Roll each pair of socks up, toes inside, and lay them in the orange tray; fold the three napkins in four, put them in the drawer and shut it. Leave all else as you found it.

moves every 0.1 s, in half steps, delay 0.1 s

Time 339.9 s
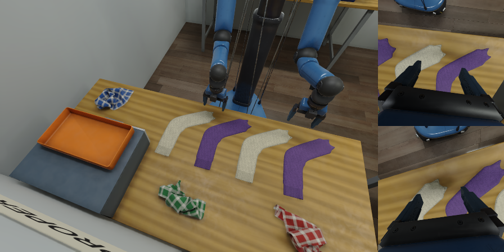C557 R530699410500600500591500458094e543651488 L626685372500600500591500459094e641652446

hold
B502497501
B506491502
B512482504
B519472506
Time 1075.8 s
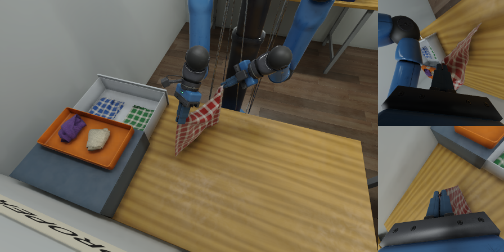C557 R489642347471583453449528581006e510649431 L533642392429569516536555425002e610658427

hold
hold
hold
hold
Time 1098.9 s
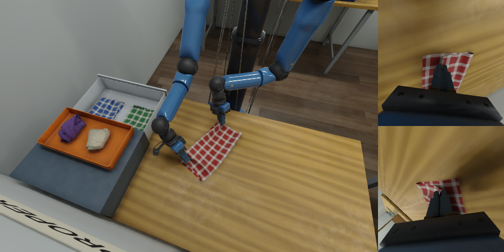C557 R492711338544584468449552568006e496647429 L540711389517593467568464436002e606658429

R498514501 L494516505502498501500
R498518501 L494518507504498501500
R498516501500500500510 L494518507504500501510
R498512501 L496514505504500501506
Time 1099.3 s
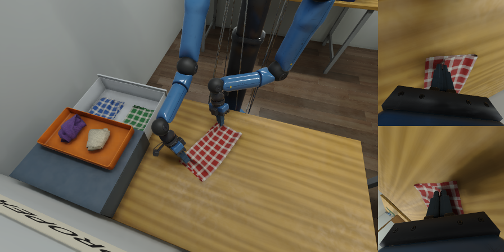C557 R492714338544584468449553568006e495646428 L539714390517593468568465436002e606658429

R499508502500500500509 L497508503501500502513
R499504502502500501500 L498502501501500502500
R497500503503500503511 L497500503501500502518
R494496505505500506500 L494498505503500505500
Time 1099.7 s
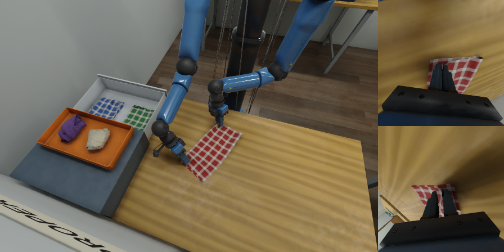C557 R491716338544584469449552569015e495646428 L538716391516594470569467435006e605658429

R494498507507500506514 L494498507503500505523
R491498508508500509500 L493498509504500507500
R489498509507500510517 L491498510506500508504
R488498511509500511500 L489500509507500510500
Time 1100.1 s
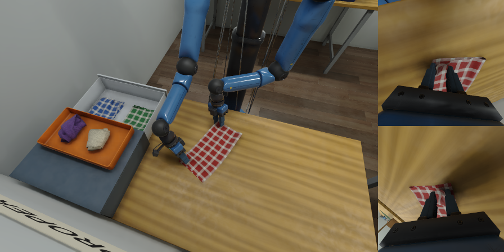C557 R490716339540588473447546571029e495646428 L536716392512595472570471434029e606658429

R488500511511500512503 L487500511509500511503
R488500511511500512500 L488500513511500512500
R488500513511500512500 L486498513511500512500
R486498513511500512500 L486498513511500512500
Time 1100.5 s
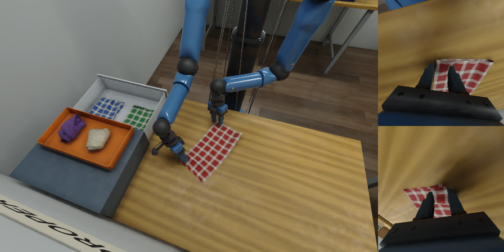C557 R487716342532592480443536574036e496646427 L534716395505598478572482433036e608658430

R486498513511500512500 L488498513511500512503
R488494511509500511500 L488494511509500511500
R491488510509500511504 L491488510509500511500
R494480507510500509500 L494480507508500509500
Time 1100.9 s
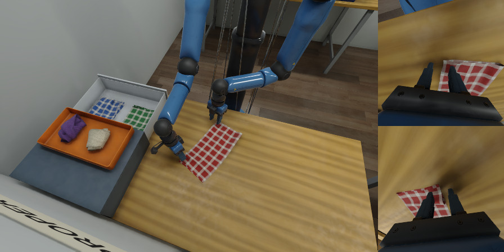C557 R484715345524596487441525576036e497646426 L531715397496599486573493432039e609658430

R499470502510500509505 L497472503507500506500
R505464497508500509500 L503464497505500506500
R509460492508500509500 L509458492503500503503
R513458489508500509500 L513456489
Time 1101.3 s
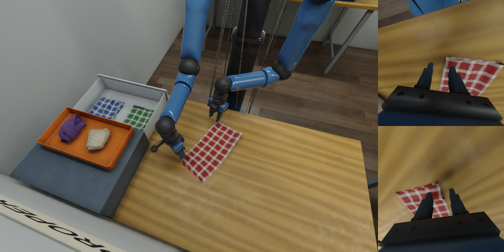C557 R484709345517598493439516578041e498645425 L530710398490599491573501432039e611658430

R514458487508500509500 L514458487
R511468491 L512468489
R506480493503500503500 L506480493
L502490499
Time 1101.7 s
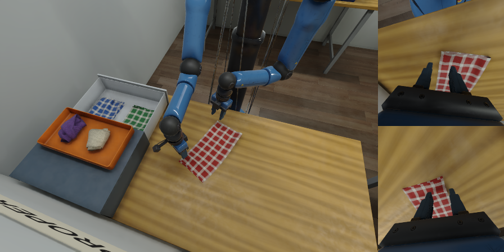C557 R486701343512599498439508579041e499643421 L533701395490599492573502432042e611658430

R500496500
hold
R502500501 L500500500
hold
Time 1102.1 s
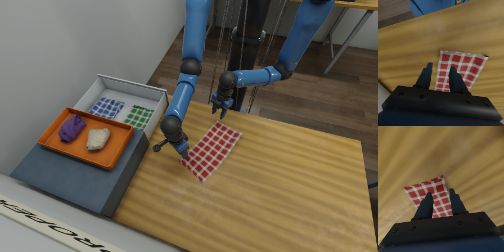C557 R487700342511599499439507579041e500642420 L533700395490599492573502432042e611658430

hold
R500498500500502500500 L499498496500504500500
R500498500502506501500 L501496490500508500500
R500496500502512499500 L502496480500512500500
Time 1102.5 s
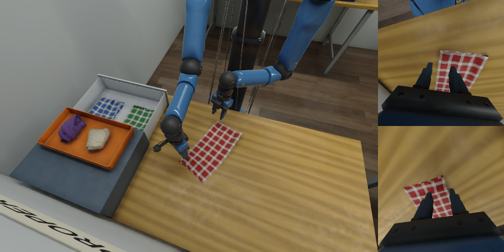C557 R487700342511599499439507579041e500642420 L533700395490599492572502431042e611658430

R501496498502518499500 L501494469500518500500
R501494498502524501500 L500492458500524500500
R501492498504528501500 L502492451500528500500
R501492498504530499500 L501490446500532500500
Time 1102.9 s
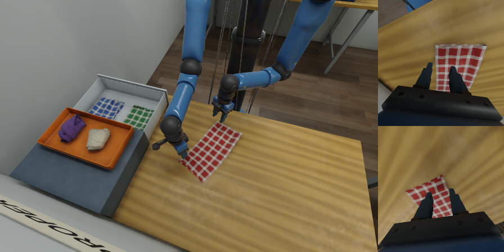C557 R487699342511599500450506586041e500642420 L533698388489599494562502422042e608658429

R501492496504532499500 L501488446500532500500
R501494498504532499500 L501490446500532500500
R502492499504532499500 L501490446500532500500
R502492499504532499500 L501488444501532498500
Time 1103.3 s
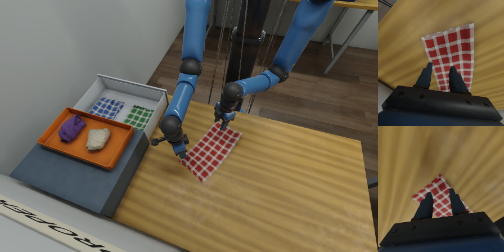C557 R487697341511599500472503596041e499641419 L534696376488599497542502409042e603657424

R501492496504530501500 L501488446501534498500
R501492496506532502500 L501490446500534500500
R501492498504532499503 L501490444500532500500
R501492498504532499500 L497490445500532500500
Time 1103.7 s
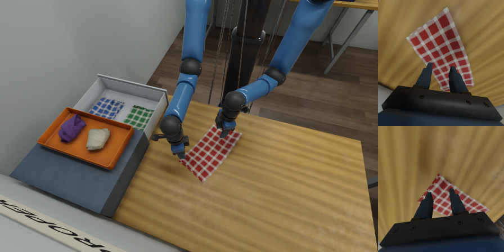C557 R487696341511599501496499600041e500641418 L534694364488599501518503402042e597656417

R501492498504532499500 L493490446498532499500
R501492498504532499500 L484492446498532499500
R501492498504532499500 L476494445500532500500
R501492498504530499500 L468494445500532500500
